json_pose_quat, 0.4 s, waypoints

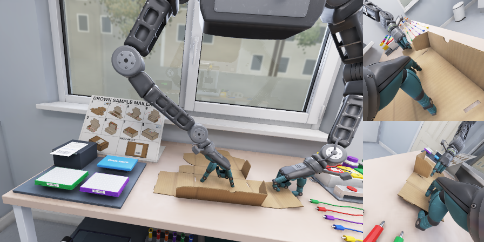R -37 -240 825, 0 15 -99, -3 99 15, 29, tips 16 16 107, 16 78 108, 6 44 74, -10 41 66. L -34 20 831, 1 -1 -100, 5 100 -1, 74, tips 15 14 122, 15 -107 123, 6 -44 75, -10 -40 66. Base. Camera -611 145 1230, 96 7 -27, 10 -99 9
{"right": {"position": [-0.037, -0.240, 0.825], "rotation": [0.000, -0.014, 0.997, 0.074], "gripper": 0.029, "thumb": [0.016, 0.016, 0.107], "index": [0.016, 0.078, 0.108], "middle": [0.006, 0.044, 0.074], "ring": [-0.010, 0.041, 0.066]}, "left": {"position": [-0.034, 0.020, 0.831], "rotation": [0.004, 0.023, 1.000, -0.003], "gripper": 0.074, "thumb": [0.015, 0.014, 0.122], "index": [0.015, -0.107, 0.123], "middle": [0.006, -0.044, 0.075], "ring": [-0.010, -0.040, 0.066]}, "base": [0.000, 0.000, 0.000]}

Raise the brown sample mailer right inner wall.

{"right": {"position": [-0.040, -0.220, 0.829], "rotation": [-0.001, -0.014, 0.997, 0.071], "gripper": 0.030, "index": [0.016, 0.078, 0.107], "ring": [-0.010, 0.041, 0.065]}, "left": {"position": [-0.041, 0.026, 0.814], "rotation": [0.001, 0.026, 1.000, 0.002], "gripper": 0.059, "thumb": [0.024, -0.015, 0.128], "index": [0.020, -0.091, 0.128]}}
